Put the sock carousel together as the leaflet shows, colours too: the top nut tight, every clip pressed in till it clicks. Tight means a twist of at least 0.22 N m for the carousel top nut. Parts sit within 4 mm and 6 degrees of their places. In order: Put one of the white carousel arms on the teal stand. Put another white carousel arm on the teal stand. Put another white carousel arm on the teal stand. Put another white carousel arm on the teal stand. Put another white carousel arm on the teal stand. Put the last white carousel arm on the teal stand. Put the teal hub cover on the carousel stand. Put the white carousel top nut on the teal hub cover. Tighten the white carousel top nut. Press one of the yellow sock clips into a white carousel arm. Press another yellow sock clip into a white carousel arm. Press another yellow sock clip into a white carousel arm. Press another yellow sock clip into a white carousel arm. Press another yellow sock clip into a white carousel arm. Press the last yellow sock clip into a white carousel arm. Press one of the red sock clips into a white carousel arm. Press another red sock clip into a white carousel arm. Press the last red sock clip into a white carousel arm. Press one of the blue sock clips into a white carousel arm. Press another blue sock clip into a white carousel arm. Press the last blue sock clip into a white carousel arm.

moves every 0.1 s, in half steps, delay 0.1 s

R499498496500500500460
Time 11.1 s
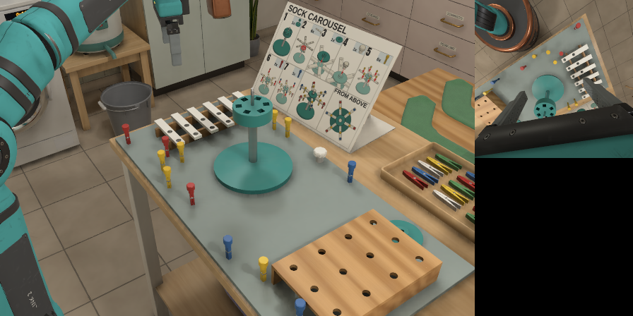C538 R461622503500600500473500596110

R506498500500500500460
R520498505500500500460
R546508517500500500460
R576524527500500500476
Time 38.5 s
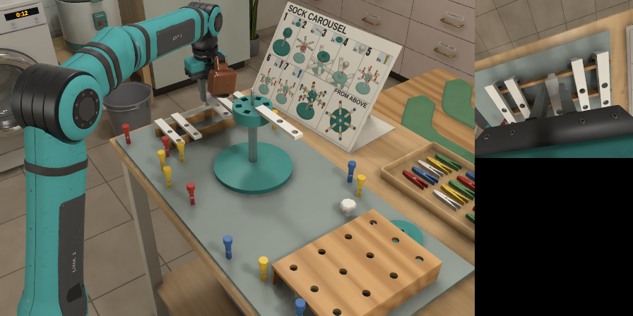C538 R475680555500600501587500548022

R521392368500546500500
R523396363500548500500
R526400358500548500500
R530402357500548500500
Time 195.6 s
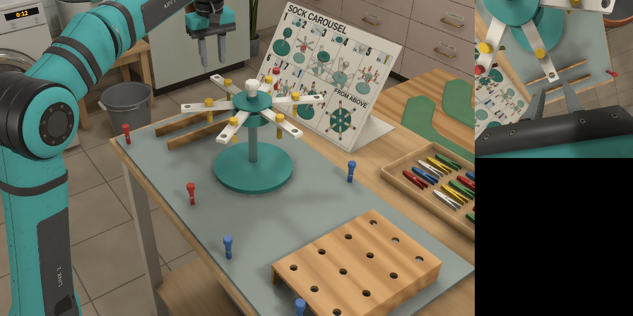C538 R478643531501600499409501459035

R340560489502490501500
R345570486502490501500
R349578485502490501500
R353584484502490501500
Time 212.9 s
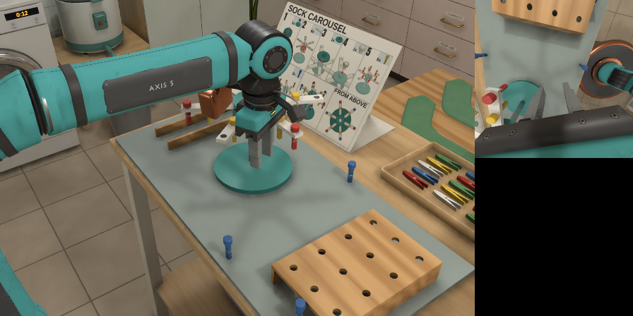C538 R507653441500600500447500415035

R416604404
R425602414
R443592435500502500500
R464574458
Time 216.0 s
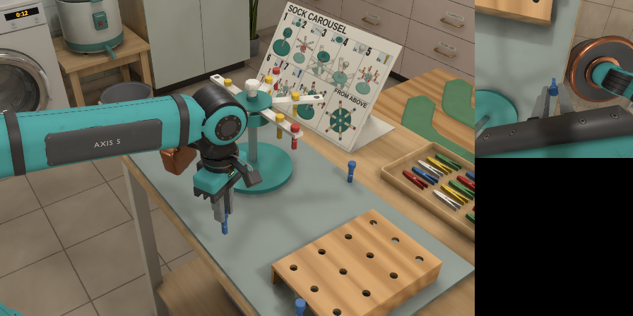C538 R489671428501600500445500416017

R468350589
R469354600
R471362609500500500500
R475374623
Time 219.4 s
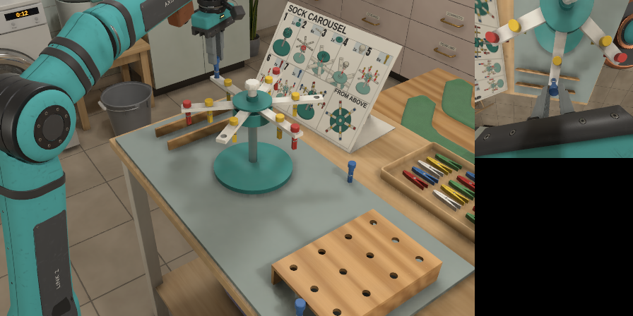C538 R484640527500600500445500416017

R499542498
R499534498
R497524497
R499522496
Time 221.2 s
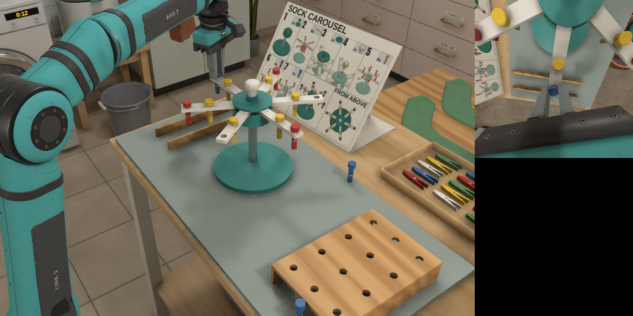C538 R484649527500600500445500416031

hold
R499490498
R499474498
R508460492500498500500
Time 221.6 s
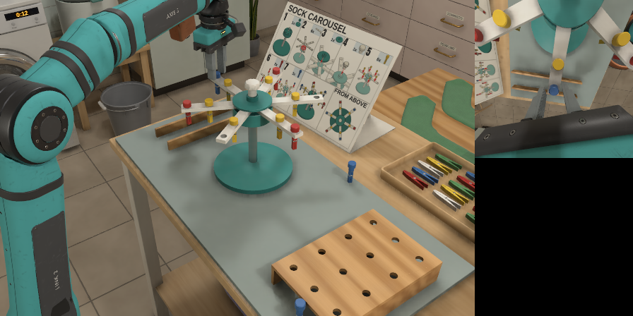C538 R484648527500600500445500416031

R526452483500494500500
R559454465500488500504
R598462449500482500500
R627472435500478500500
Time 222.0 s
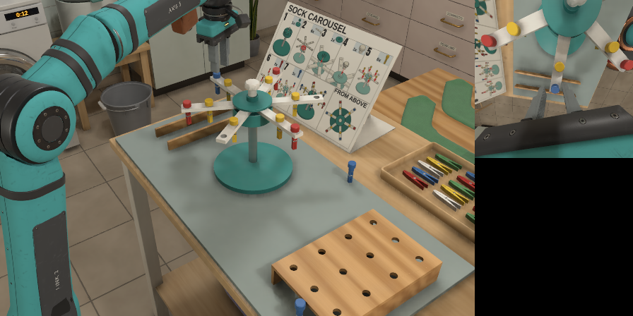C538 R487642525500600500447500415036

R646480426501474502500
R653486422501470502500
R656492419500468500500
R658498416500466500500
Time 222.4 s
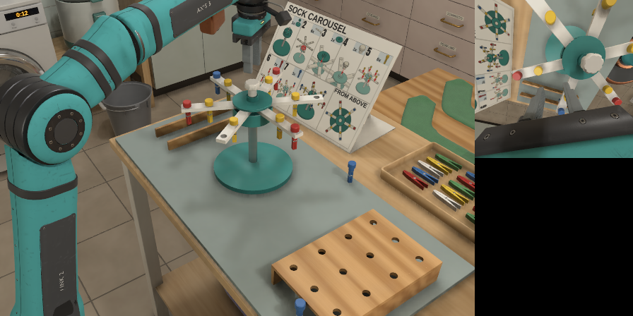C538 R509639515498600501459500409035

R657506414499464498500
R655518413499460498500
R650528412499458498500
R642546412499456498500
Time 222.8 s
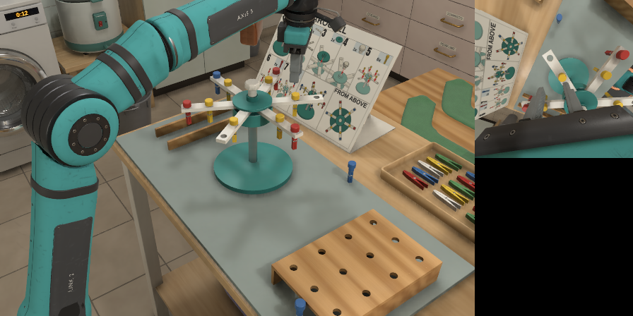C538 R533639502498600501478500403035

R634566414499452498500
R619592420499450498500
R601616429498448499500
R572632443499454498500
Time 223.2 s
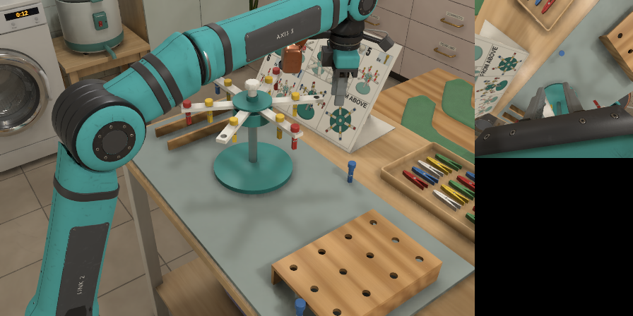C538 R555648489498600501503501400035

R539640459499462496500
R513628472501474496500
R498600484
R495564491
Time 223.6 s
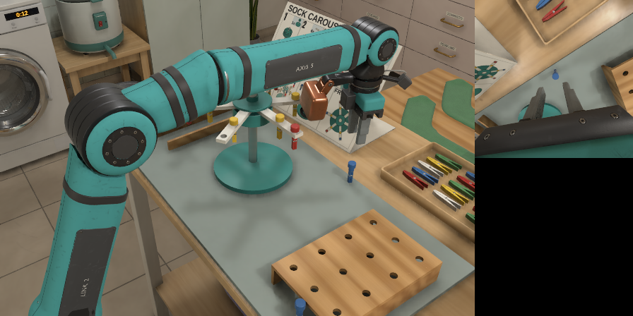C538 R564672482499600500526501404035

R497532495499498498500
hold
R498502499
hold
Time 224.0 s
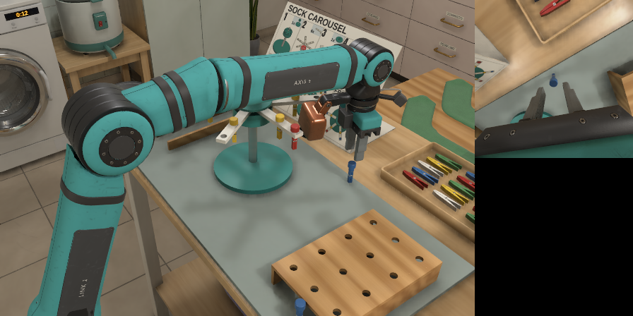C538 R564678481500600500528500404035

hold
hold
R499514498
R499530498
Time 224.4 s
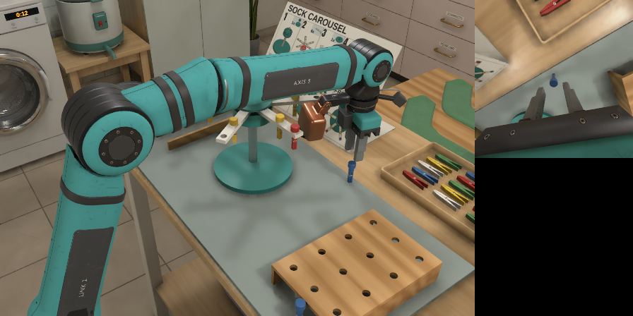C538 R564679481500600500528500404035

R499546498
R499548496
R499534496
hold
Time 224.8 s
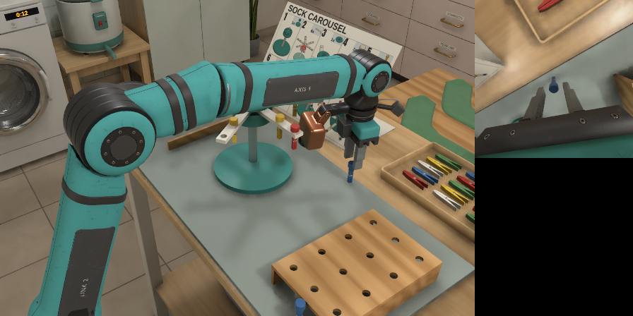C538 R564685481500600500528500404035

hold
hold
R499498498500500500465
hold
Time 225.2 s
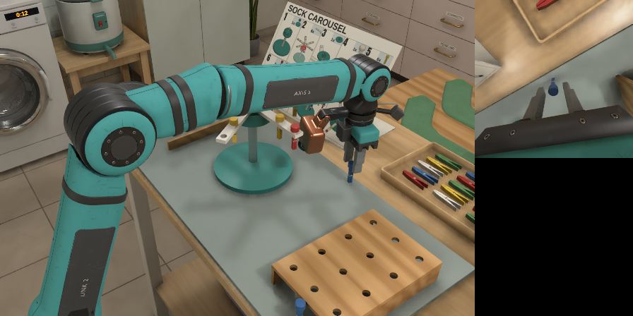C538 R564687481500600500528500404035

hold
hold
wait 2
R499482498
R499460498500498500500
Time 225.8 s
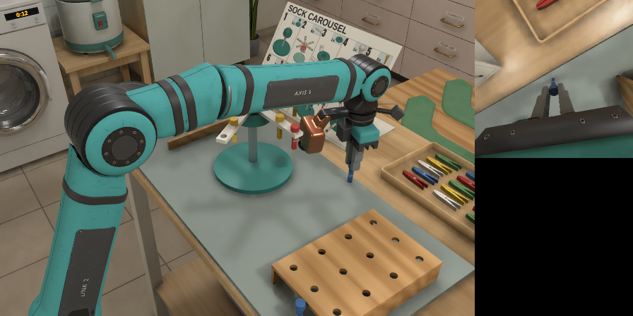C538 R564687481500600500528500404017

R503420497501492502500
R501386498499488502500
R485358506499488504500
R463342518499490502500
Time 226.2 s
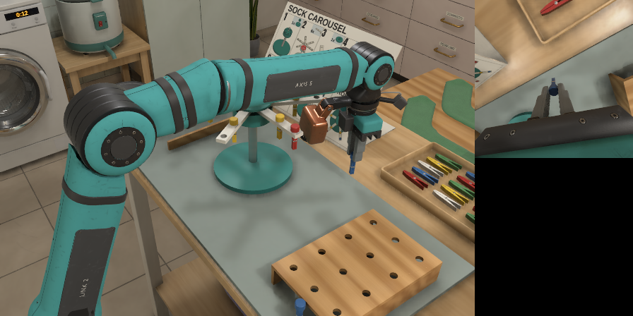C538 R565678481499600500531500405017

R449334532499490504500
R441332543499492502500
R433340553500498500500
R426354563501508496500
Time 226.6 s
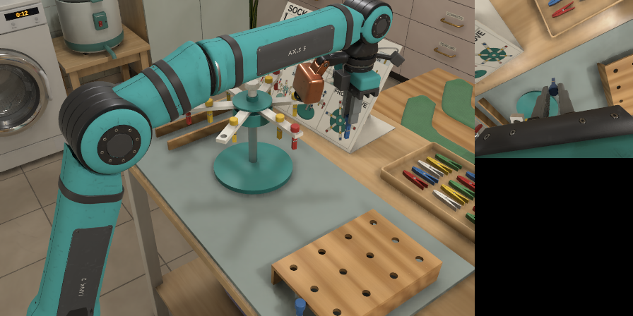C538 R559653485497600499536500407017

R419386567503516495500
R423426566503522495500
R443474550
R465508530502512499500
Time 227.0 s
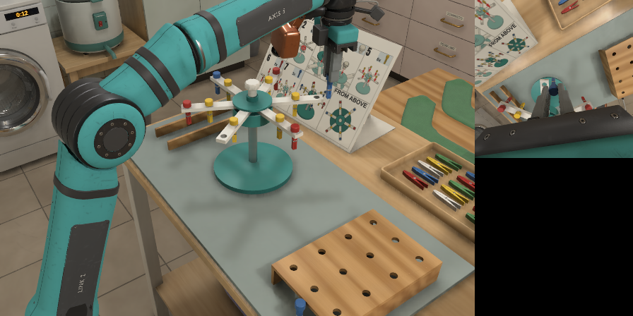C538 R546633497500600499529499404017

R485518512
R492512502
hold
hold
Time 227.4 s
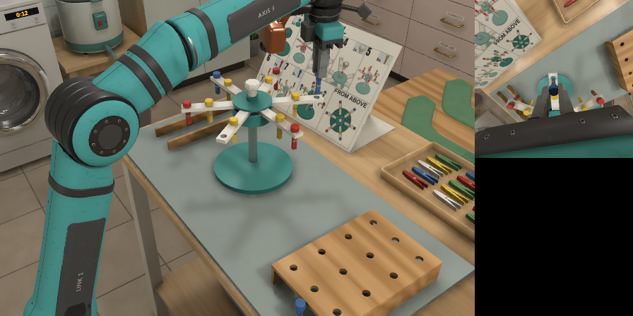C538 R543635499500600500525500403017

hold
hold
R499506498
R501516498
R499532498
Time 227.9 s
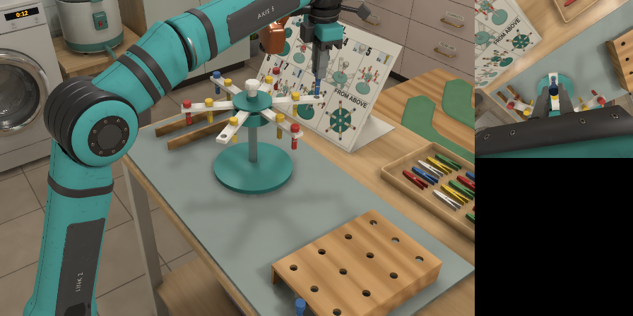C538 R543636500500600500525500403017

R499544498
R497550497
R497550497
R497542497
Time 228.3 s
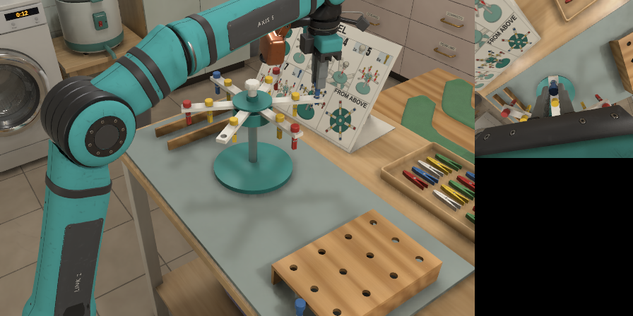C538 R543643500500600500525500403017

R498534499
R498524499
R499520498
R499514498
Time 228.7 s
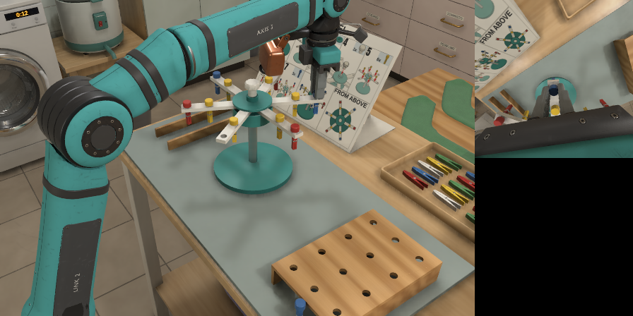C538 R543649500500600500525500403017

R499514496
hold
hold
R499500498
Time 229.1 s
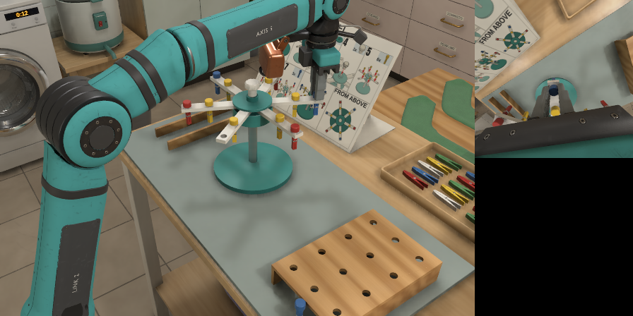C538 R543649500500600501525500403017

R499490498
R499488498
hold
hold
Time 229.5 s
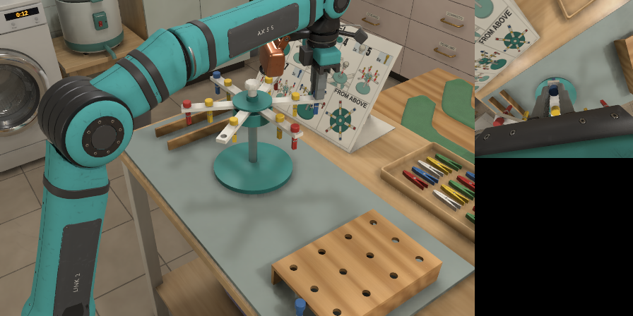C538 R543649500500600500525500403017

hold
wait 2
R499494496
R499492496
hold
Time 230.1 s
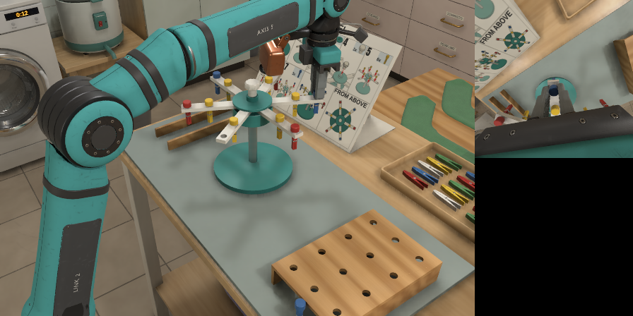C538 R543648500500600500525500403017

hold
hold
R498496499
hold
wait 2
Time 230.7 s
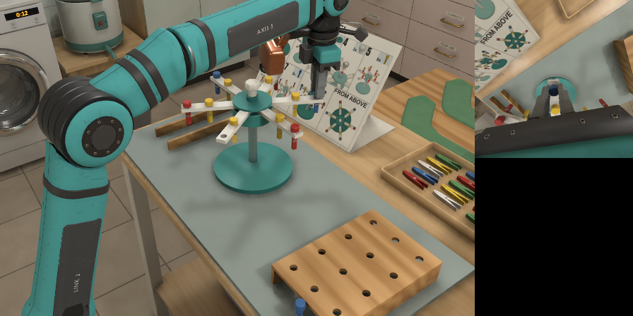C538 R543648500500600500525500403017

hold
R499498498
R499506496
R499516496
R499522496
R499520498
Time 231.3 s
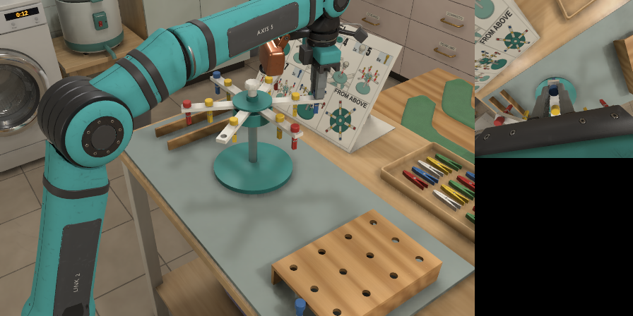C538 R543649500500600500525500403017

hold
R499512498
R499500498
R499488498
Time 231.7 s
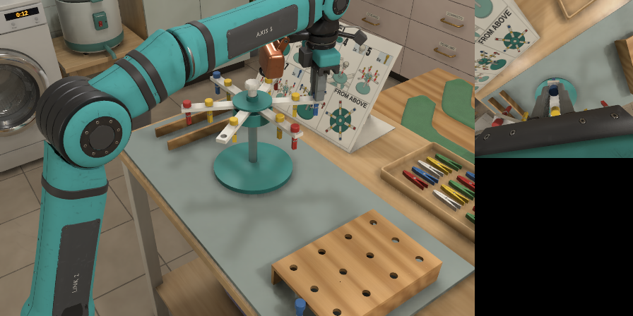C538 R543650500500600500525500403017

R499486498
hold
hold
hold
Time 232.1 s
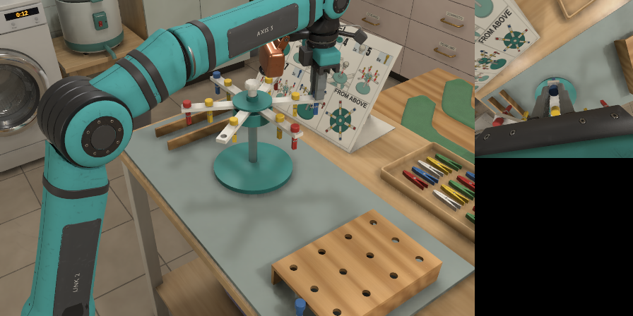C538 R543649500500600500525500403017

R499490496500500500514
hold
hold
hold
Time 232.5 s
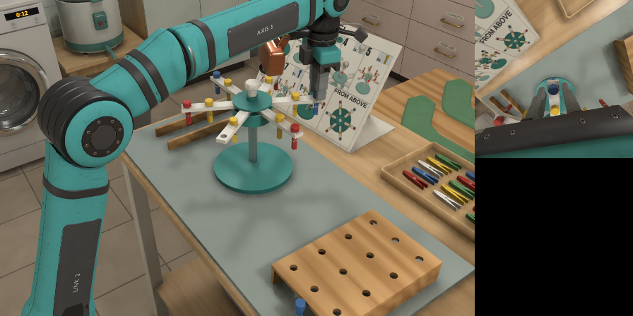C538 R543648499500600500525500403031

R498496499
R499484498
R498470494500502500500
R497456480500512500500
R491452459500526500504
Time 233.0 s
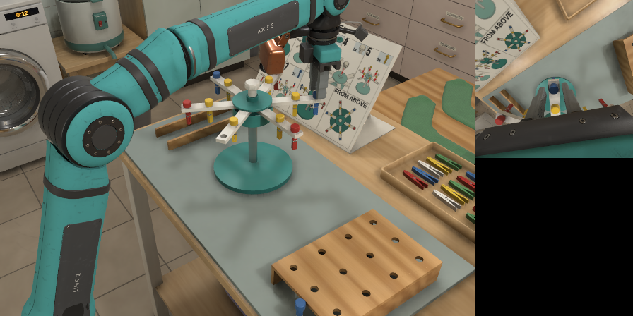C538 R543647500500600500525500403031

R486458425501546498500
R480468396501566498500
R476484374500580500500
R476496364500586500500
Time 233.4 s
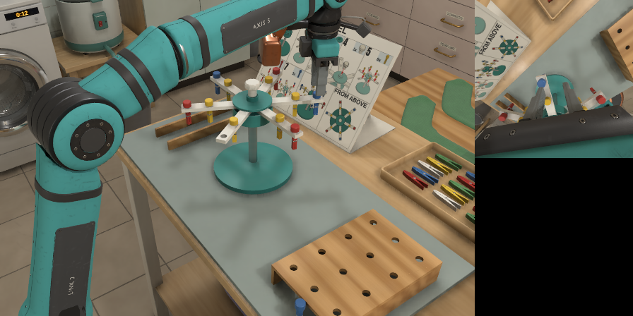C538 R541641491500600500505500400035

R475510360500588500500
R475516360500590500500
R472522358500590500500
R475524360500590500500
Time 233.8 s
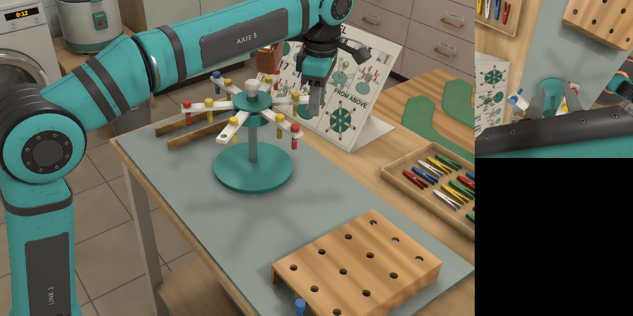C538 R538641469500600500458500409035

R475528360500590500500
R473530362500590500500
R474532364498592501500
R474536366498592501500
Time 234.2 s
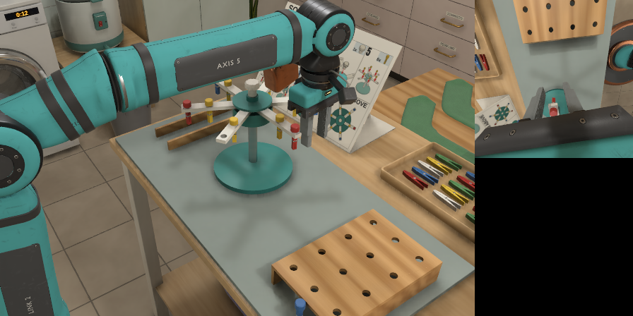C538 R534646447500600501420500440035

R475538368498592501500
R475542368500592500500
R475544370499592498500
R476548372499592498500
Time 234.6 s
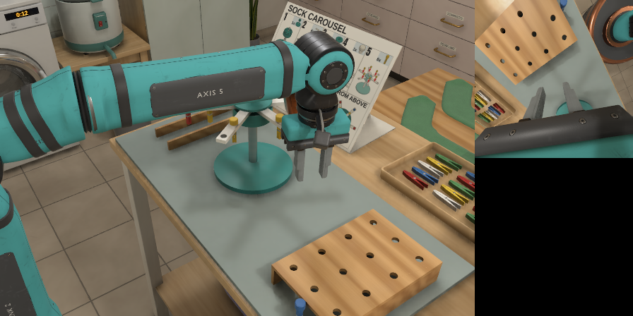C538 R530653424500600501400500493035

R476552374498592499500
R476556374498590501500
R477560376498590501500
R477564378498590501500
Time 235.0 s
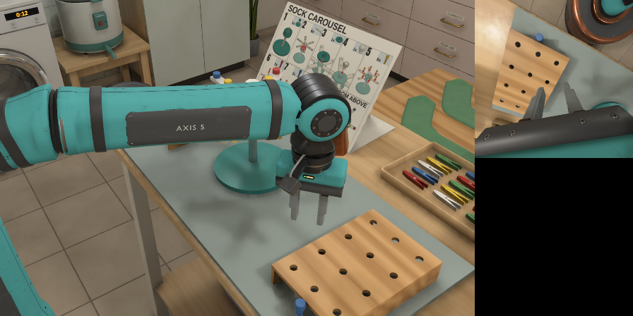C538 R528661406500600501407500536035

R480568387498584499500
R481570399498576499500
R485564427498554499500
R490552455498534501500
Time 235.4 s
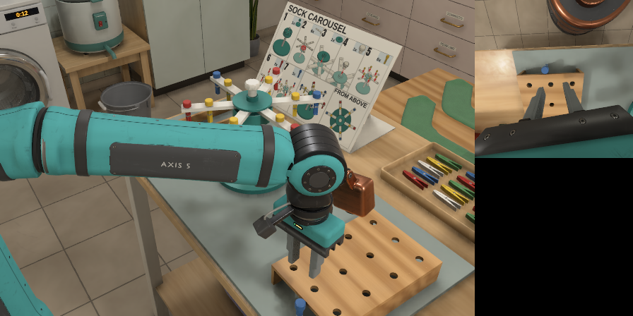C538 R524673386500600501437499578035

R495534481
R498518492
hold
R498500499499500498500
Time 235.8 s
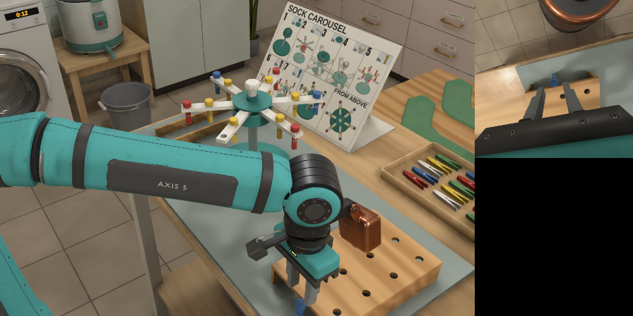C538 R524678383499600500445500584035

R498498501
hold
R500500500
R500514500
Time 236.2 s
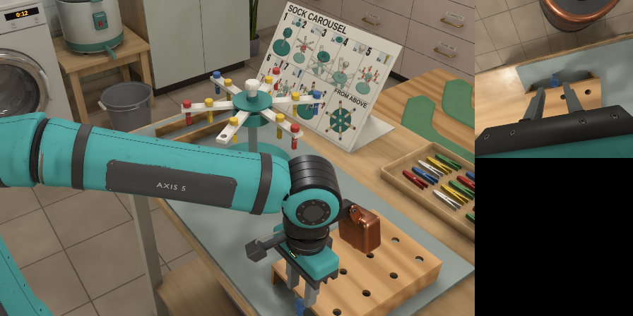C538 R523679383500600500446500584035

R498530499
R498544499
R498546499
R498534501
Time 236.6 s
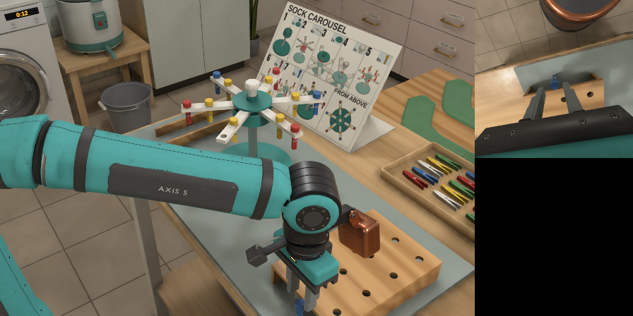C538 R524682382500600500445500584035

hold
hold
hold
R498498501500500500465
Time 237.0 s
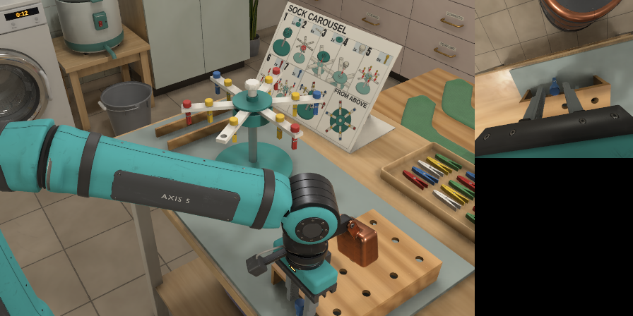C538 R524687382500600500445500584035

hold
hold
hold
hold
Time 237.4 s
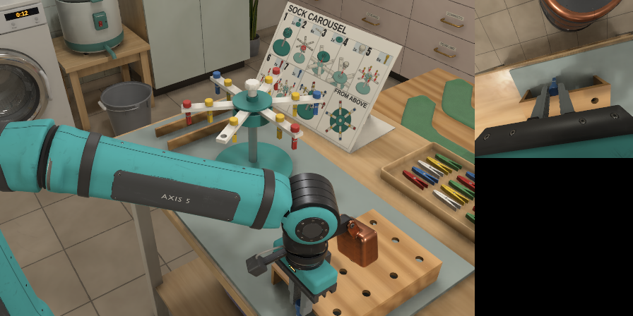C538 R524687383500600500445500584017

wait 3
R498498501
hold
hold
R496488501
R488476501
R463466500499500502500
R432462502497500505500
R405458515495500505500
